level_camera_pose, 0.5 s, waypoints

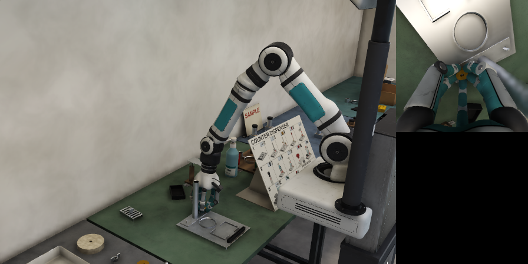R 48 911 1509, -10 99 -13, -88 -2 48, 18, tips 0 -18 147, 17 -6 147, 11 13 146, -8 14 146, -17 -5 147. Base. Camera 943, 1 37 93, 100 -3 0
R512728627490599487412498548018t500500500i500500500m500500500r500500500l500500500 B500500500

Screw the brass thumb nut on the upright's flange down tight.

R512728627490599487412497548028t500493500i506498500m503505500r495506500l494498500
